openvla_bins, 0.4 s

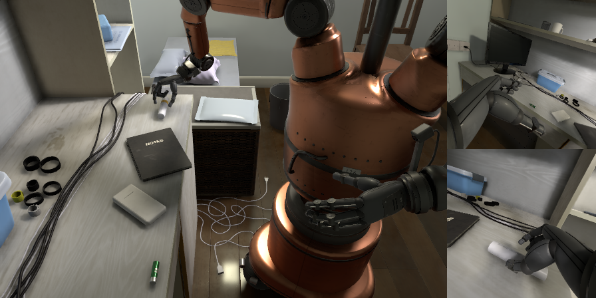R -219 -168 1229, -21 98 4, -97 -20 -17, 25, tips 13 14 104, 13 65 105, 5 36 63, -8 34 56. L 170 71 565, -73 -8 68, 63 -46 63, 81, tips 13 10 103, 18 -89 104, 3 -89 105, -11 -90 102. Camera 680, 1 -78 -63

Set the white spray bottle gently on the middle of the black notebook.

127 134 133 128 128 128 78 128 128 128 128 128 128 128 128 128 128 128 128 128 128 128 128 128 128 255 128 128 128 128 128 128 128 128 128 128 128 128
